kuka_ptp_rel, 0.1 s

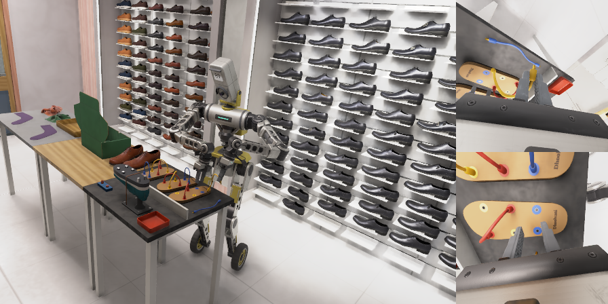R joints 71 -1 -83 76 65 -99 -3, 433 44 90, 4 -15 -99, -98 21 -7, 33. L joints 65 49 -59 100 70 -84 -37, 521 215 182, 32 -17 -93, 94 17 29, 12. Torso joints 436. Base. Camera 1949 913 944, -85 -39 -36, -45 89 10

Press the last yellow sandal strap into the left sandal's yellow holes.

R: PTP_REL {A1 -0.31, A2 0.57, A3 0.97, A4 -0.40, A5 -1.26, A6 2.35, A7 1.33}
L: PTP_REL {A1 -0.78, A2 -0.29, A3 -0.73, A4 -0.84, A5 -1.93, A6 0.86, A7 0.43}
L: GRIP(0.0)
